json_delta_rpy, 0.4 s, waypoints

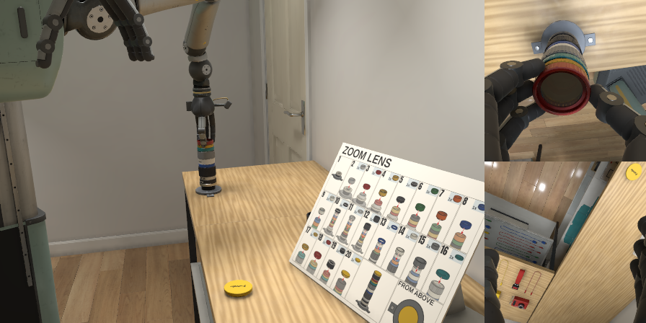R 515 45 1348, 0 0 -100, 0 100 0, 126, tips 0 -75 145, 23 74 147, 0 74 147, -23 74 147. L -128 676 1031, -1 0 -100, 73 -68 0, 48, tips 0 30 145, 23 -27 146, 0 -36 147, -23 -25 146. Base. Camera 1231 -270 1363, -75 61 -24, 64 77 -5

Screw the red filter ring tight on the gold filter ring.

{"right": {"position": {"x": -0.1, "y": 0.4, "z": 0.0}}, "left": {"position": {"x": -0.3, "y": 0.0, "z": -0.9}, "rotation": {"roll": -0.3, "pitch": -0.1, "yaw": -3.3}, "grip": 0.26, "thumb": {"thumb_x": 0.0, "thumb_y": -4.0, "thumb_z": -1.5}, "index": {"index_x": 0.0, "index_y": 2.0, "index_z": -0.5}, "middle": {"middle_x": 0.0, "middle_y": 3.5, "middle_z": -0.5}, "ring": {"ring_x": 0.0, "ring_y": 2.0, "ring_z": -0.5}}, "base": {"forward": 0.1, "left": 0.0, "turn_left": 0.0}}
